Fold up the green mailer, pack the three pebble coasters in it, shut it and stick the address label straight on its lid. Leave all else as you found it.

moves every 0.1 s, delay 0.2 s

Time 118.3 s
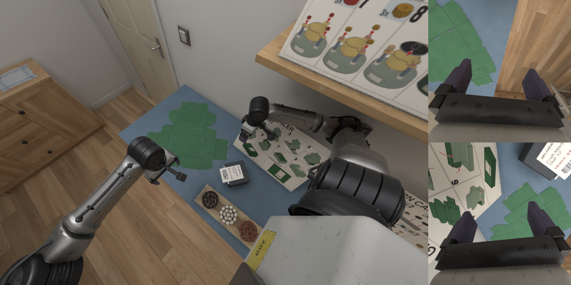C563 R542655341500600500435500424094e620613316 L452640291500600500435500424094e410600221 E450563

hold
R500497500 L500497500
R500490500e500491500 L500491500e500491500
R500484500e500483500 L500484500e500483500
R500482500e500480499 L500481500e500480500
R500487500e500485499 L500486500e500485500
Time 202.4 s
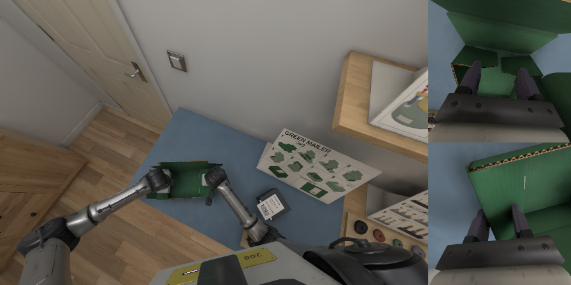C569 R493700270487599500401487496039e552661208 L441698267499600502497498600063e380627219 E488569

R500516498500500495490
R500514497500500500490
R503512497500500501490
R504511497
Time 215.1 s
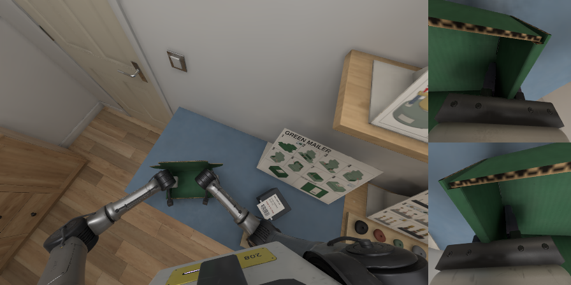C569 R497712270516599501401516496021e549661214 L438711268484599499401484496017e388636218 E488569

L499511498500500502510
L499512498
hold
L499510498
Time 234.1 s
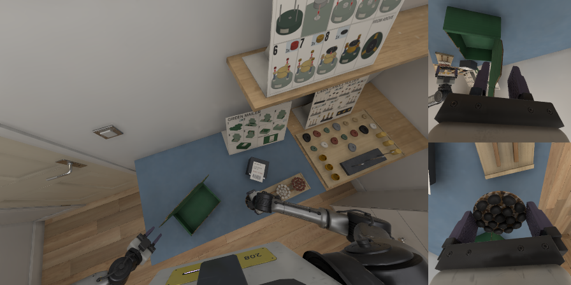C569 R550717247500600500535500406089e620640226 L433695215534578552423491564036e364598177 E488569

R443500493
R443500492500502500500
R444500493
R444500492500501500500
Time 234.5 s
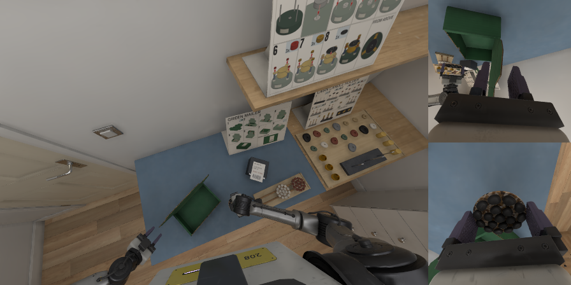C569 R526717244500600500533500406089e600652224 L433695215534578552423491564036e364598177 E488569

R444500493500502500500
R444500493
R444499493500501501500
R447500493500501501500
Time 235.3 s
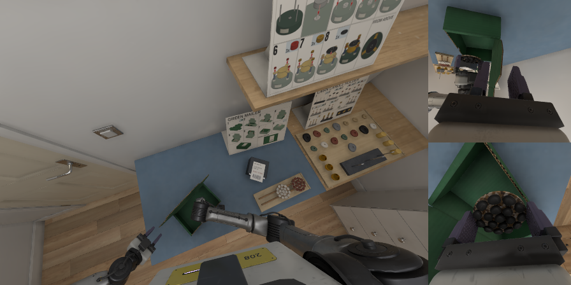C569 R481718238500600500528499404089e559659223 L432695215534578552423491564036e364598177 E488569

R499503500
hold
hold
R500509500
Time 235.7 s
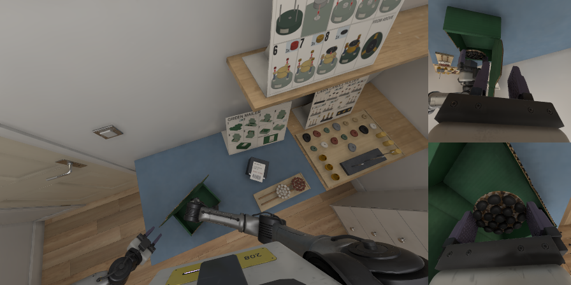C569 R478721238500600500528500404089e557659223 L433695215534578552423491564036e364598177 E488569

R500520500
R500530500
R500535500
R500532501
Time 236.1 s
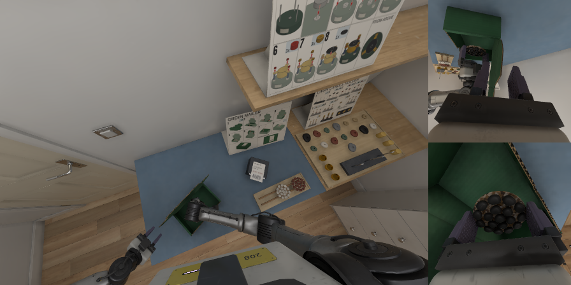C569 R478729238500600500528499404089e555659224 L433695215534578552423491564036e364598177 E488569

R500524501
R500515500
R501510499
R500506500
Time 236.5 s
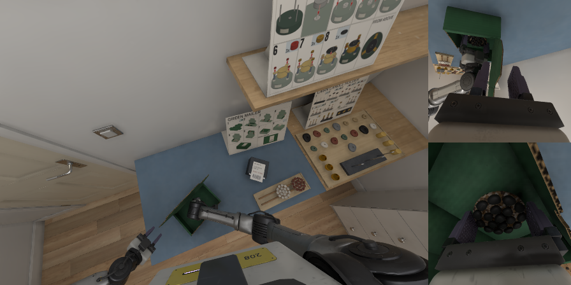C569 R478740238500600500528500404089e550658224 L432695215534578552423491564036e364598177 E488569

R500506500500500500510
hold
hold
hold
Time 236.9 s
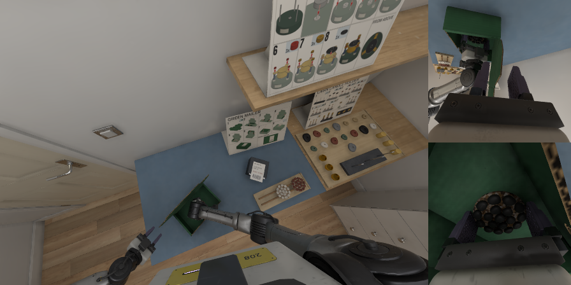C569 R478742238500600500528500404094e549658224 L433695215534578552423491564036e364598177 E488569

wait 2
R500493500
R500485500
R501475499
R502466499
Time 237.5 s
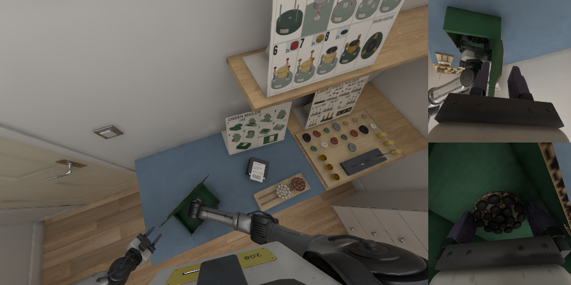C569 R478740238500600500528500404094e551658224 L433695215534578552423491564036e364598177 E488569

R504456499
R508452499
R525464502
R543481507500499500500
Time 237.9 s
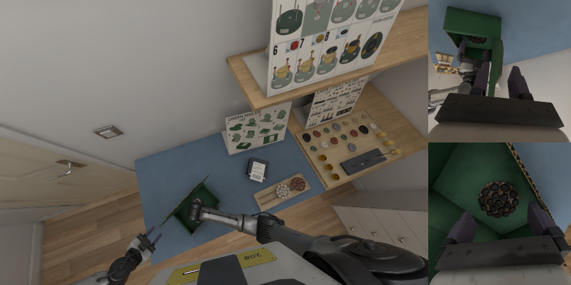C569 R479724238500600500528500404094e559659222 L432695215534578552423491564036e364598177 E488569

R555493511
R557498511500498500500
R556501510
R556501511500498499500
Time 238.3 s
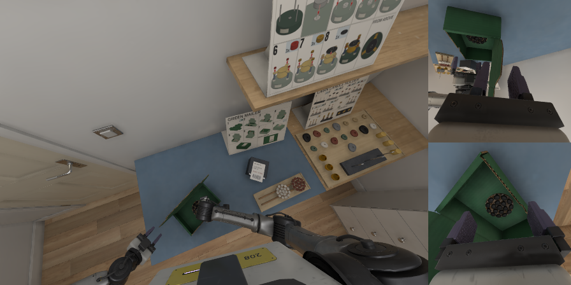C569 R497716241500600500529500404094e579658223 L433695215534578552423491564036e364598177 E488569

R556500511
R556500510500499500500
R556500510500499500500
R556500511500499500500
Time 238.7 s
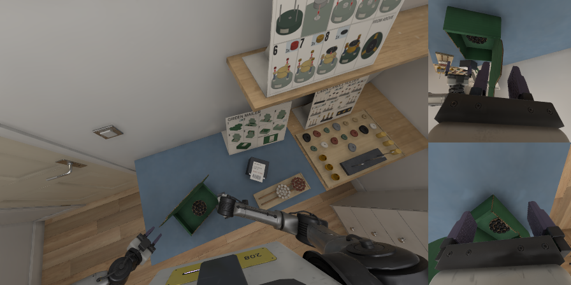C569 R521716245500600500532500405094e601652225 L432695215534578552423491564036e364598177 E488569

R555500511500498500500 L500500500
R556501510
R556501510500499500500
R556500510500499500500
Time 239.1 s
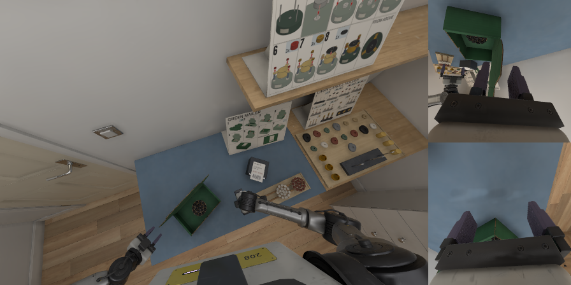C569 R544716249500600500534500406094e620641227 L433695215534578552423491564036e364598177 E488569

R555500511500498500500
R555500511
R556500511500499500500
R556500510500499500500
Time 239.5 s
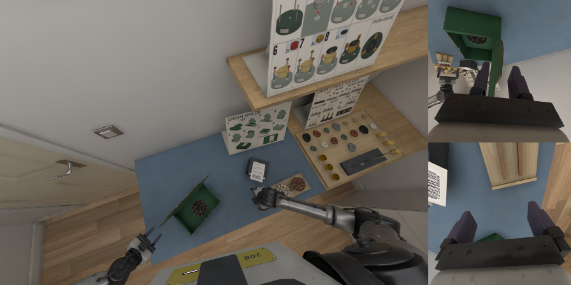C569 R568717254500600500536500407094e635626230 L433695215534578552423491564036e364598177 E488569

R556501510500498500500
R554503510
R550510509
R544517508
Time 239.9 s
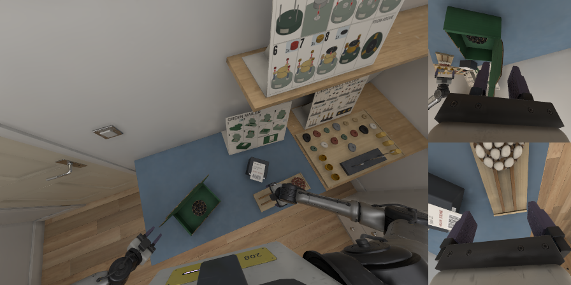C569 R591717258500600500538500407094e645612233 L433695215534578552423491564036e364598177 E488569

R532520506500499499500
R521517504
R509510502500500500500
hold
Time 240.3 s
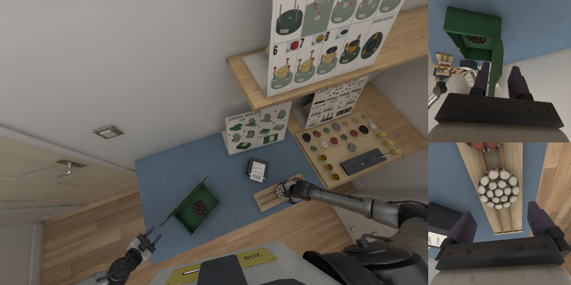C569 R608724261500600500538500408094e645611234 L433695215534578552423491564036e364598177 E488569

R501500500
hold
R500501500
R500508501
R499515502
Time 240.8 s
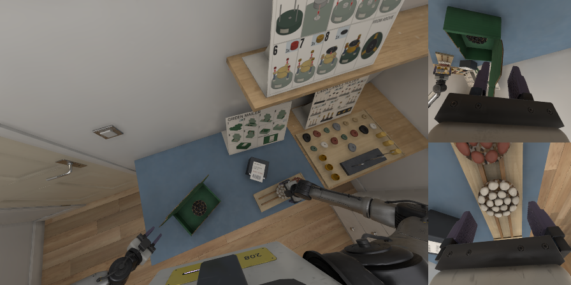C569 R609725261500600500538500408094e645611234 L433695215534578552423491564036e364598177 E488569

R499518502
R500518501
R500515501
R499512500
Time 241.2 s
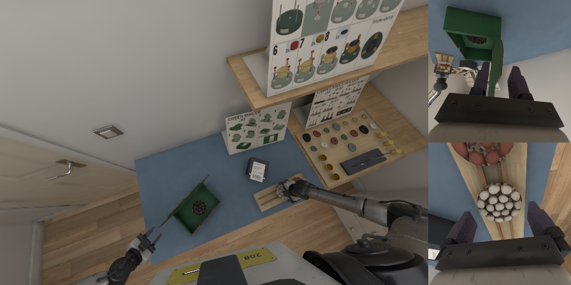C569 R609731262500600500538500408094e642616234 L433695215534578552423491564036e364598177 E488569

R500510500
R501508500
R500505500
hold
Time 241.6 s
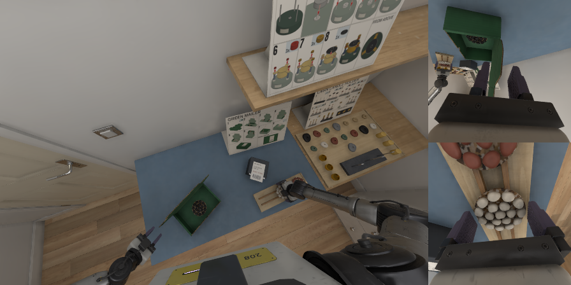C569 R609737262500600500538500408094e640620234 L433695215534578552423491564036e364598177 E488569

hold
R500500500500500500482
hold
hold
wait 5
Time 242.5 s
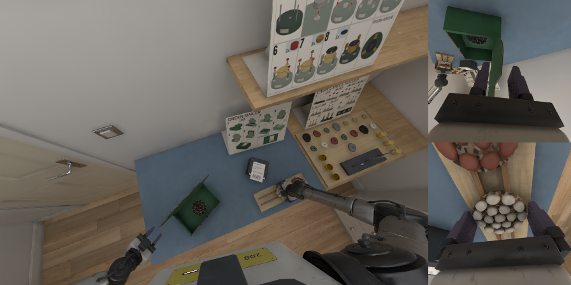C569 R609737262500600500538500408093e639620234 L433695215534578552423491564036e364598177 E488569

hold
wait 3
R500491500
R500481500
R501469501
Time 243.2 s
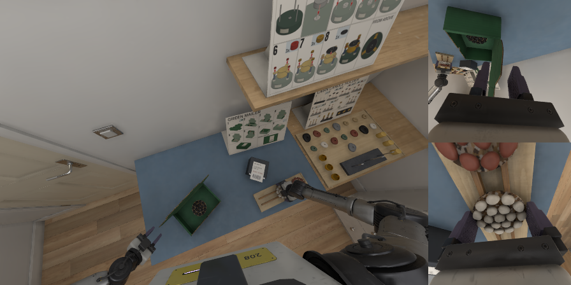C569 R609737262500600500538500408089e640620234 L433695215534578552423491564036e364598177 E488569

R497461500
R482461497
R464468493500501500500
R450481490
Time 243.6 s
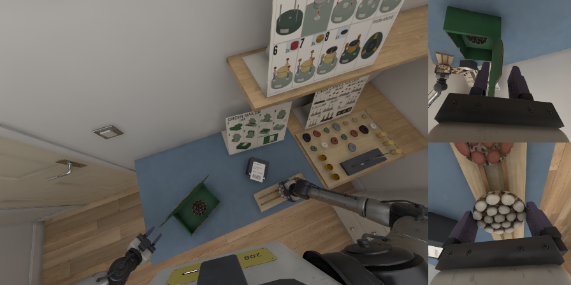C569 R608723262500600500538500408089e646609235 L433695215534578552423491564036e364598177 E488569

R444493489500501500500
R442500489500501500500
R441501489500502501500
R442500490
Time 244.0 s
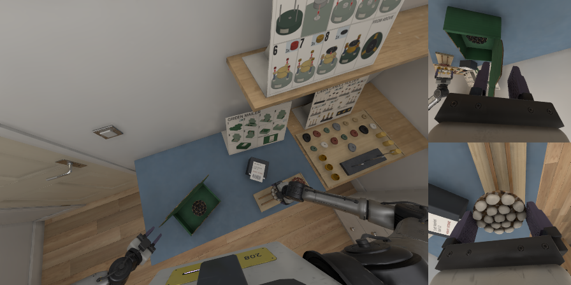C569 R588716258501600500537500407089e641618232 L433695215534578552423491564036e364598177 E488569

R443500489500501500500e469538490
R443500489500501500500
R442500489500502500500
R443500490
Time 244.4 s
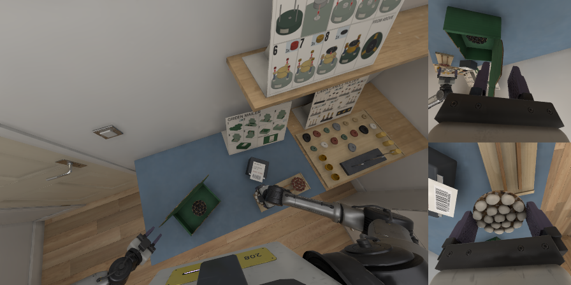C569 R563717254500600500535500406089e629633229 L433695215534578552423491564036e364598177 E488569

R443500490500501500500
R443500489500501500500
R443500489500501500500
R443500489500502500500
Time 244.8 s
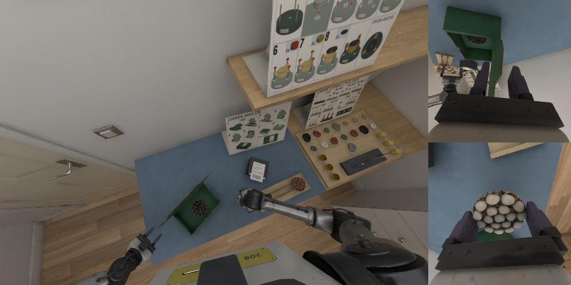C569 R539717249500600500533500406089e611647226 L433695215534578552423491564036e364598177 E488569

R443500489
R443500490500501501500
R443500489500501501500
R443500489500502500500
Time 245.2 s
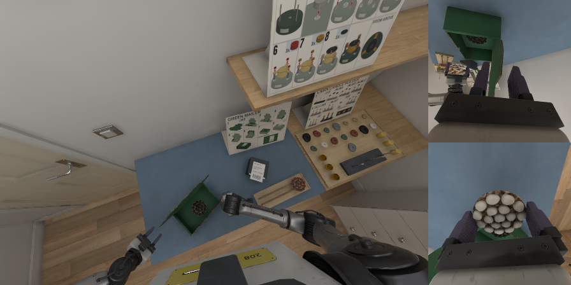C569 R515717245500600500531500405089e590656225 L433695215534578552423491564036e364598177 E488569

R443499489
R446500490500501500500
R452502491
R465508494
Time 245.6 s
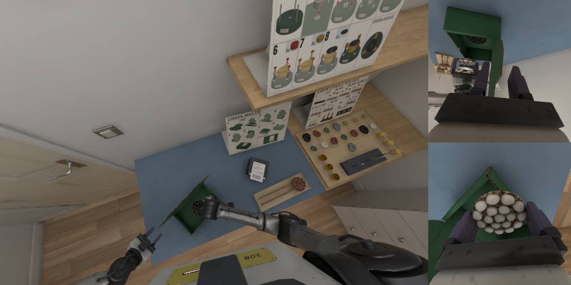C569 R491717240500600500529500404089e568659223 L432695215534578552423491564036e364598177 E488569

R480512498500501501500
R493509500
R499503500
hold
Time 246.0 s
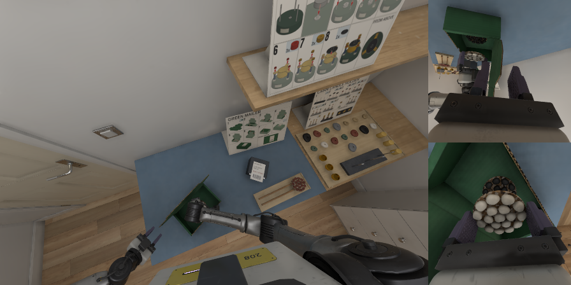C569 R478721238500600500528500404089e557659223 L433695215534578552423491564036e364598177 E488569

R500500500
R500501500
R500508500
R500517500
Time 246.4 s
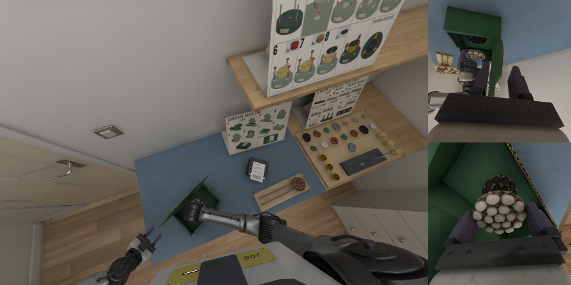C569 R478721238500600500528500404089e557659223 L433695215534578552423491564036e364598177 E488569

R500526500
R500530500
R500527500
R500520500
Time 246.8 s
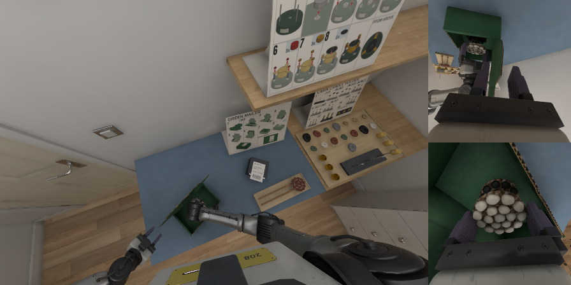C569 R478731238500600500528500404089e554659224 L433695215534578552423491564036e364598177 E488569

R500512500
R500507500
R500506501
R500506501500500499510
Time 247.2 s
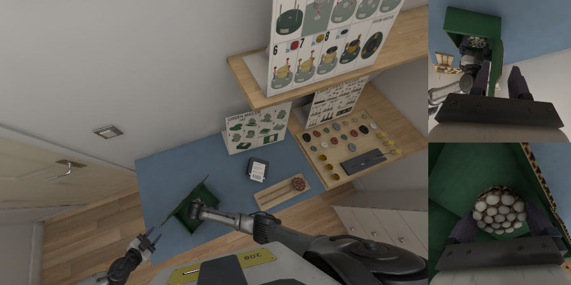C569 R478737238500600500528500404089e552658224 L433695215534578552423491564036e364598177 E488569

hold
R500501499500500500500
hold
hold
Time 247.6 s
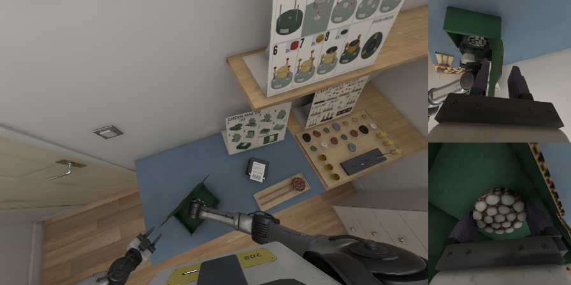C569 R478739239500600500528500404090e551658224 L433695215534578552423491564036e364598177 E488569

hold
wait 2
R500492500
R500484500
R502474499
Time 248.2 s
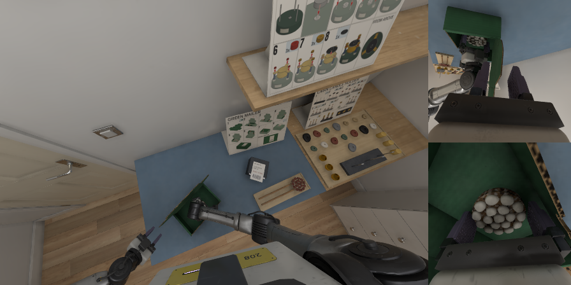C569 R478739238500600500528500404094e551658224 L433695215534578552423491564036e364598177 E488569

R504467499
R508459500
R517457501
R533471505500499500500
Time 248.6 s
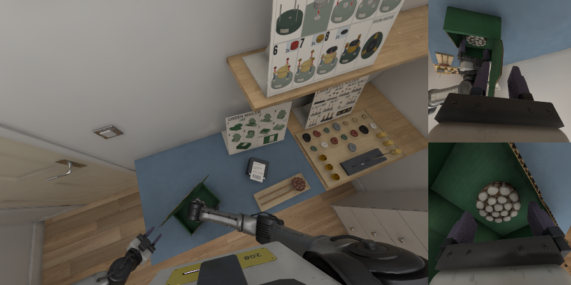C569 R479727238500600500528500404094e558659223 L433695215534578552423491564036e364598177 E488569

R548488510
R556498513500499499500
R557500513
R556501513500499500500
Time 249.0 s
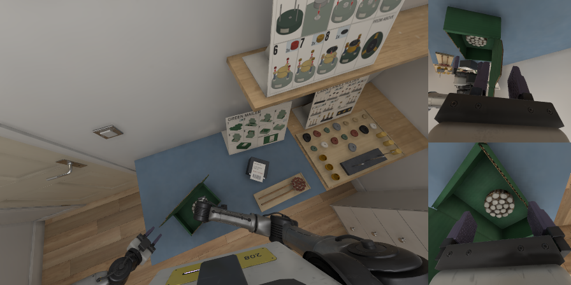C569 R494716241500600500529500404094e576659223 L433695215534578552423491564036e364598177 E488569

R556501513500498500500
R556501513
R555500513500499500500
R556500513500499500500
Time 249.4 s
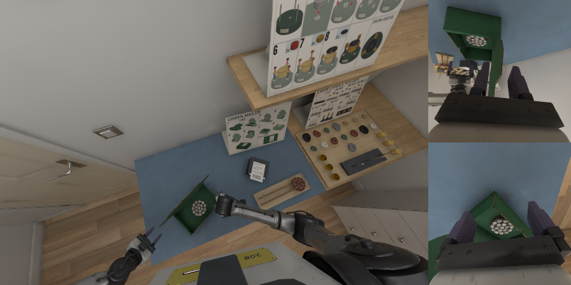C569 R518716246500600500531500405094e598653225 L433695215534578552423491564036e364598177 E488569

R556500513
R556500513500499500500
R555501513500498500500
R555500513
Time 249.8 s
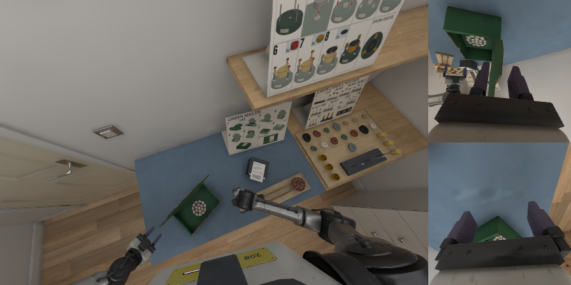C569 R541716252500600500532500405094e617642228 L433695215534578552423491564036e364598177 E488569

R555500513
R556500513500499500500
R556500513
R555500513500499499500
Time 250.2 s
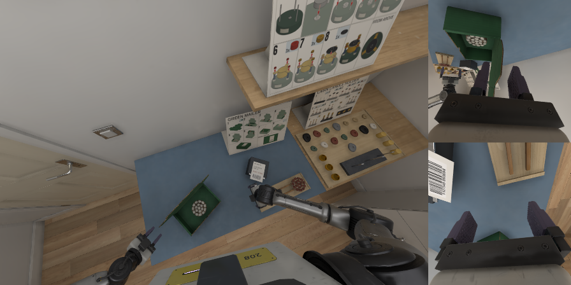C569 R565716257500600500534500406094e633629231 L433695215534578552423491564036e364598177 E488569

R555500513500499499500
R555500513500499500500
R556500512500499500500
R556500512500498500500
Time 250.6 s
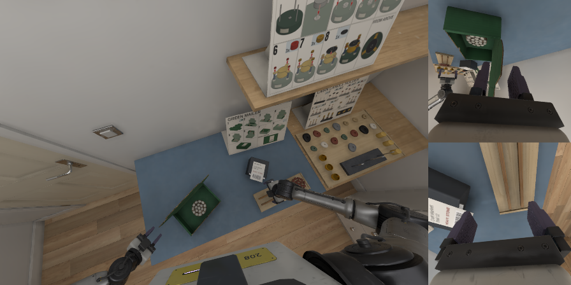C569 R588716262500600500535500406094e643614234 L432695215534578552423491564036e364598177 E488569

R555500512
R555501513
R554503513500499500500
R551510512
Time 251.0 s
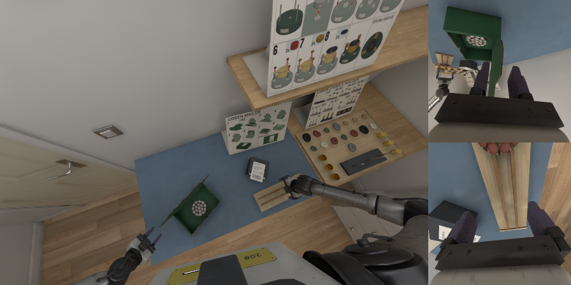C569 R611717268500600500537500407094e649603237 L433695215534578552423491564036e364598177 E488569

R545517510
R532520507
R520517505
R510510503
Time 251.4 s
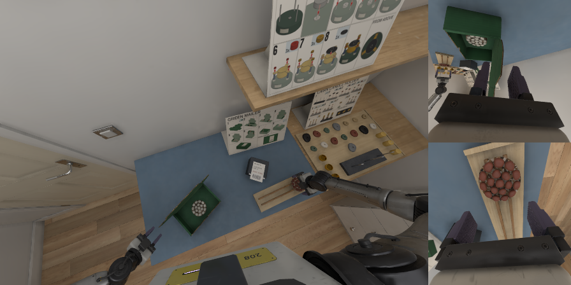C569 R632722272500600500538500407094e648603239 L433695215534578552423491564036e364598177 E488569

hold
hold
hold
R500508499
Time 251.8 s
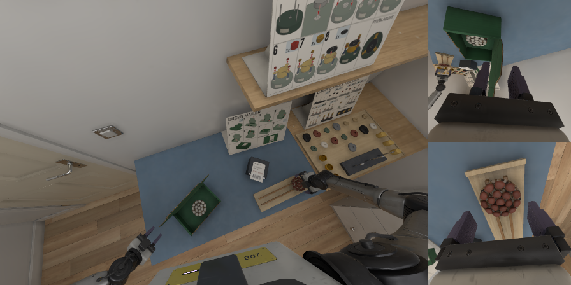C569 R636725273500600500538500407094e647605239 L433695215534578552423491564036e364598177 E488569

R501515500
R500519500
R500518501
R500515501
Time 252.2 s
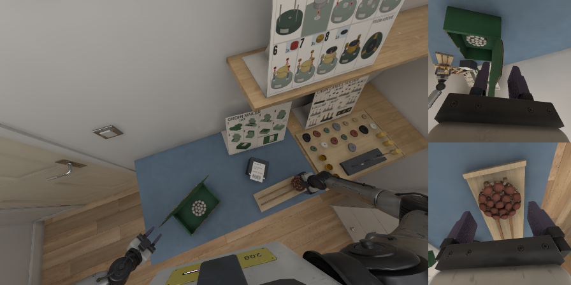C569 R636729273500600500538500407094e645610239 L432695215534578552423491564036e364598177 E488569

R500512500
R501510500
R500509500
R500505500
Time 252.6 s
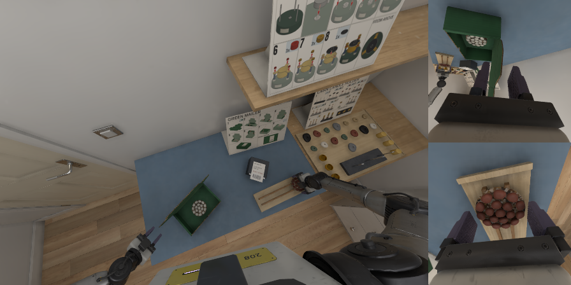C569 R636735273500600500538500407094e642615239 L433695215534578552423491564036e364598177 E488569

hold
R500500500
R499500500500500500482
hold
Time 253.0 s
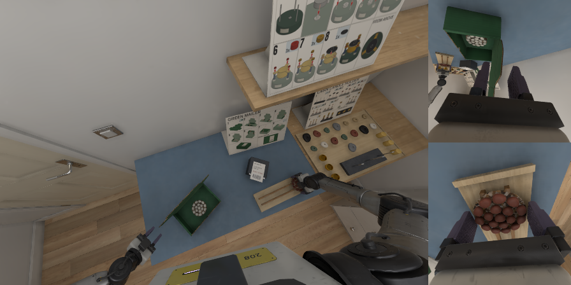C569 R636737273500600500538500407094e641617239 L433695215534578552423491564036e364598177 E488569

R500500500
hold
hold
hold
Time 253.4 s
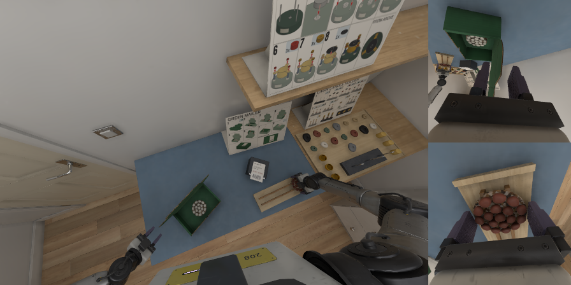C569 R636737273500600500538500407090e641617239 L433695215534578552423491564036e364598177 E488569

hold
hold
R500492500
R500483500
R501471500
